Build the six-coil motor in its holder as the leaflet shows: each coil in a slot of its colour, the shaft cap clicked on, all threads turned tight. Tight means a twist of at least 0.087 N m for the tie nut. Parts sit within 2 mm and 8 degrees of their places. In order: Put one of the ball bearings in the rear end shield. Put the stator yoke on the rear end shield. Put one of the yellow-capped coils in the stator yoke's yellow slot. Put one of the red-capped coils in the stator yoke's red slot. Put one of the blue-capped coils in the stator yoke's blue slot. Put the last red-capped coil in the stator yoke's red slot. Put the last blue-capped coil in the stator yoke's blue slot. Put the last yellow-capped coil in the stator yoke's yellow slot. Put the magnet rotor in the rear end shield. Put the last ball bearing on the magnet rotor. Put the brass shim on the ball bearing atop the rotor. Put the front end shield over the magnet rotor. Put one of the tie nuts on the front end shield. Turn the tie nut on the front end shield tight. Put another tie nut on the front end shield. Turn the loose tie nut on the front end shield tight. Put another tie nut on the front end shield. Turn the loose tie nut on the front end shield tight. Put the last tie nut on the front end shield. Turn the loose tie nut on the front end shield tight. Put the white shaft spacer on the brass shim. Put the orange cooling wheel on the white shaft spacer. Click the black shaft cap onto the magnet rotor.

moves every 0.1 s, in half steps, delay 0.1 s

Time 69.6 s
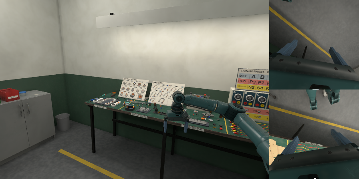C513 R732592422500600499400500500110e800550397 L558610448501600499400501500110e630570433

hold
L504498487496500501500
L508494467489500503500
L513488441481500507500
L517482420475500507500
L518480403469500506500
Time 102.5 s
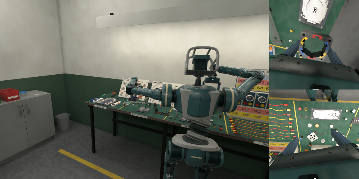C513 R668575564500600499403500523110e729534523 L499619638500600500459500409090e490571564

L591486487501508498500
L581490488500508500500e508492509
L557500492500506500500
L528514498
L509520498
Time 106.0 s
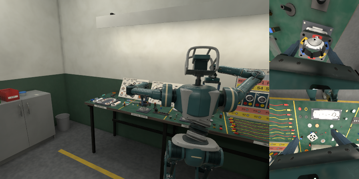C513 R668575564500600499403500523110e729533523 L525631632500600503453503412090e490574565

L502532499
L501528498
L501520498
L501512498
hold
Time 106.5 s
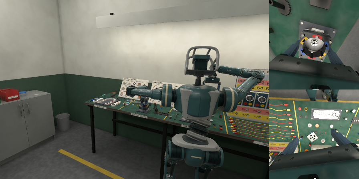C513 R668575564500600499403500523110e729533523 L525641632500600503454503412090e491576565

hold
hold
L501500498500498500510
hold
L501500498
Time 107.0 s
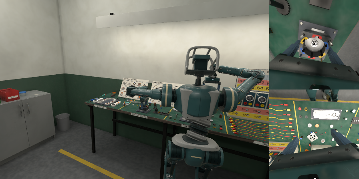C513 R668575564500600499403500523110e729533523 L525642632500600503454503411097e491576565

hold
L500496500
L500484500
L500468500
L498456499
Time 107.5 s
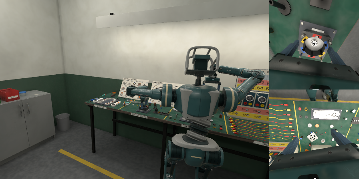C513 R668575564500600499403500523110e729533523 L525640632500600503454503411100e491576565

L498444499
L501434498
L501438498
L501452498
L498470499
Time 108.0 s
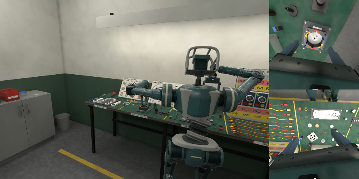C513 R669575564500600499403500523110e729533523 L525625632500600503454503411100e490573565

hold
hold
hold
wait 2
L499502502
hold
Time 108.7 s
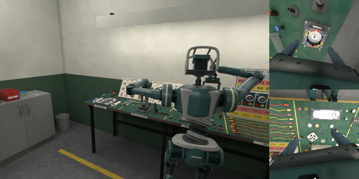C513 R668575564500600499403500523110e729533523 L525622632500600503454503411100e490573565

hold
hold
L525498493500490500491
Re498500499 L551496488500480500478e509492513
L574494482499470498500
L585490479499464498474
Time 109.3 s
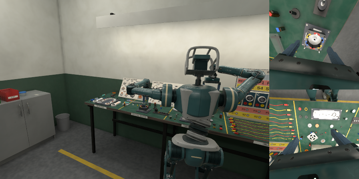C513 R668575564500600499403500523110e729533523 L530622631499600503460502408090e491572566

L590492478499464498500
L592492479499462498478
L592492479499462498500
L592492479499462498482
L592494477499462498500e542488542
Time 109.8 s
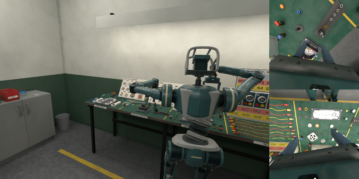C513 R668575564500600499403500523110e729533523 L551620626499600502490502401051e498571575

L592496477499462498489
L592498479499462498500
L592500479499462498500
L590502478499462498500
L590504478499462498500
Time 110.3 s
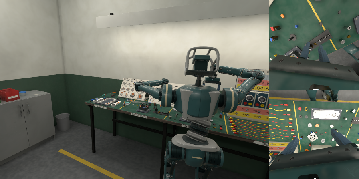C513 R668575564500600499403500523110e729534523 L578619620499600501527501404030e512569587

L592508477499462498500
L592508479501462498500
L592508479501462498500
L592510479499462498500
L592510479499462496500
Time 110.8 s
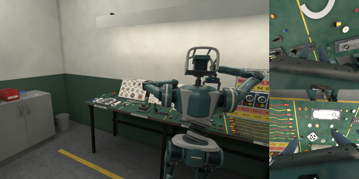C513 R668575564500600499403500523110e729534523 L599620615498600501556502417030e530570597

L590510478499462498500e580494517
L590510478501462498500e580494513
L583514481501464498500
L556534485499476498500
L529554494499488498500
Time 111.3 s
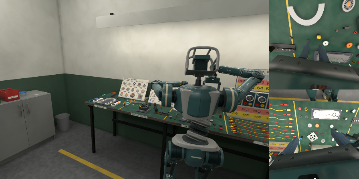C513 R669575564500600499403500523110e729533523 L625624609499600500583501444030e552570601

L511556499501496498500
L502544501
L500524500
hold
hold
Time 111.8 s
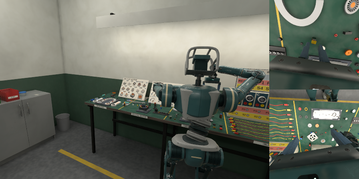C513 R669575564500600499403500523110e729534523 L629635608500600500585500448030e555576601

hold
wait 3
L496516501500504500496
L494530500500506500500
L494534498
L498526499
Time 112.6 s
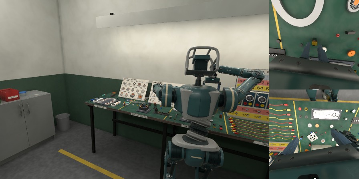C513 R668575564500600499403500523110e729534523 L628639608500600500584500446026e554577601

L501516498
L500506500
hold
L500500500500500500482
hold
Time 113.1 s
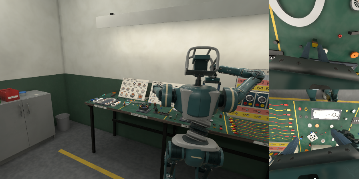C513 R668575564500600499403500523110e729534523 L628642608500600500584500446025e554579601

hold
hold
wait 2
L500482500
L500460500
L500434500
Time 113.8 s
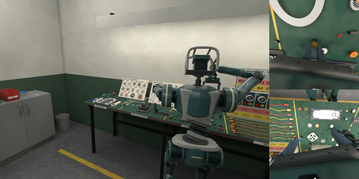C513 R668575564500600499403500523110e729534523 L628640608500600500584500446017e554578601

L499420498
L498414499
L498414499
L500430500
L501450498
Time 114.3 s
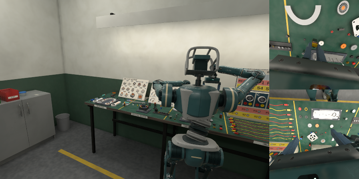C513 R668575564500600499403500523110e729534523 L628619608500600500584500446017e554569601

L500474500
hold
hold
hold
L474498505500502500500
L445496511500506500500
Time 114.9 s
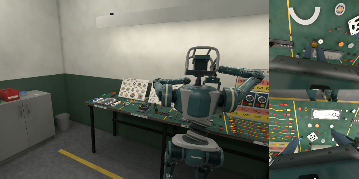C513 R668575564500600499403500523110e729534523 L628614608500600500584500446017e554565601

L418496516500510500500
L403496517499512502500
L396496520499512502500
L394494521499512502500
L394494521499514502500
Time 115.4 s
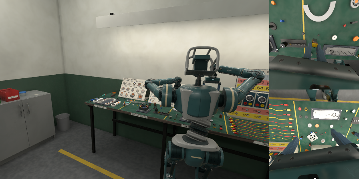C513 R669575564500600499403500523110e729534523 L604613613500600500578500438017e534566598

L394494521499514502500
L394494521500512500500
L394494519500512500500e424502453
L392496518501512502500e426498447
L392496520501512502500
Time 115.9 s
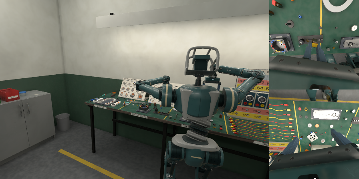C513 R668575564500600499403500523110e729534523 L576611618500600500570499429017e512568587

L394496521499512502500
L394498521499514502500
L392502520499512502500
L392504520502510501500
L394506521502510501500
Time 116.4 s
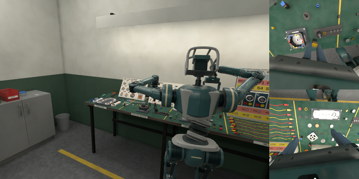C513 R668575564500600499403500523110e729534523 L548611623500600499562500421017e496569573

L394508519499510502500
L394510519499510502500
L399516518499510502500
L430538513502508501500
L462558508
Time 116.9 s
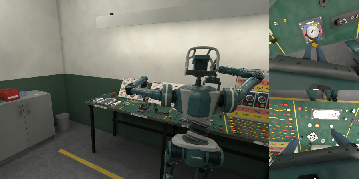C513 R668575564500600499403500523110e729534523 L521614627500600499555499416017e489571562

L486558504499502502500
L498542501
L502524501
hold
hold
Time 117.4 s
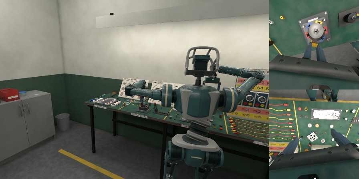C513 R668575564500600499403500523110e729534523 L518625628500600499553500415017e488573560

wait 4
L502510499505500497500
L502520499507500496500
L501522498
L502518501
L502514501
